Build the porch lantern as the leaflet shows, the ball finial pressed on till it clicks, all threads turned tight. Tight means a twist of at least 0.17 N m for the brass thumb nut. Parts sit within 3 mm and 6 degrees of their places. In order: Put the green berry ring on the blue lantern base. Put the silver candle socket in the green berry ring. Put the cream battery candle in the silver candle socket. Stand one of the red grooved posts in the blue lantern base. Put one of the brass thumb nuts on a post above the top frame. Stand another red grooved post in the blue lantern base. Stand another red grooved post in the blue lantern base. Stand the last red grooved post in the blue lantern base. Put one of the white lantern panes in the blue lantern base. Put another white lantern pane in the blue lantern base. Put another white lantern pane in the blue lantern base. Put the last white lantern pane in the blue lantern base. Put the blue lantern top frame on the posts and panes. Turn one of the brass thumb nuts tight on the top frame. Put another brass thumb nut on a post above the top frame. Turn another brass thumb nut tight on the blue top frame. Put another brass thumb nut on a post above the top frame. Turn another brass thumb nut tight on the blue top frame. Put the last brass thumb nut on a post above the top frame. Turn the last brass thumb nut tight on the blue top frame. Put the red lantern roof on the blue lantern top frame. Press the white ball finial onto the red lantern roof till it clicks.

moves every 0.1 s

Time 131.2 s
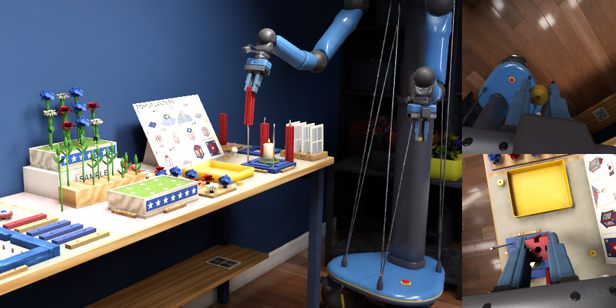C512 R520564873471590466419496558025e594537943 L677603825497600495401497490023e709565899

hold
hold
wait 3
R501499500
hold
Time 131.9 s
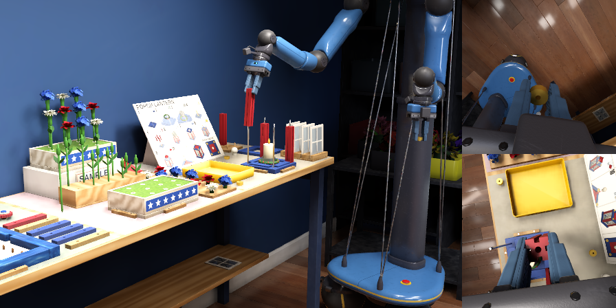C512 R520565873471590466419496558025e594537943 L677603825497600495401497490023e709565899

hold
R499509500500500497500
R496520500500500495500
R496528499500500495500
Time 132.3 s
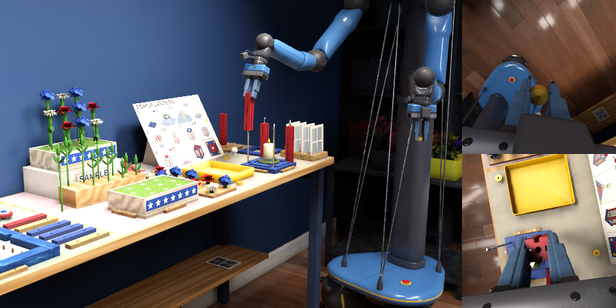C512 R519571873475591467419499558025e593537943 L677603825497600495401497490023e709565899

R497533499500500497500
R499538500
R500541501
R501541501
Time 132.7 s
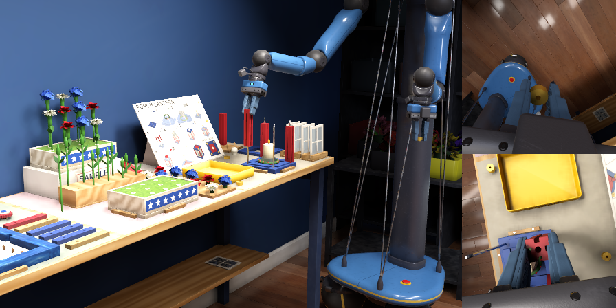C512 R518588873477591467419500558025e593537944 L677603825497600495401497490023e709565899

R501539501
R501534500
R500526500
R500518500
